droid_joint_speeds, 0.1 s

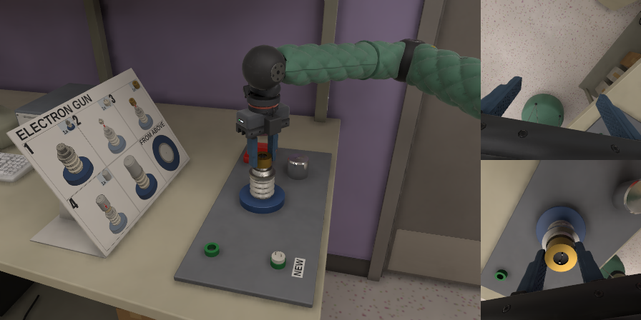R joints -38 86 46 126 91 -98 95, 526 -551 128, 0 0 -100, -89 -46 0, 41. L joints 90 13 -62 70 80 -116 55, 903 -25 314, 0 0 -100, 0 -100 0, 110. Torso joints 499. Camera 647 201 557, -8 -87 -49, -99 10 -2

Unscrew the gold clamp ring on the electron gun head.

[0.10, -0.01, -0.09, 0.00, -0.01, -0.01, -2.08, 0.72, 0.00, 0.00, 0.00, 0.00, 0.00, 0.00, 0.00, 0.00, 0.000]
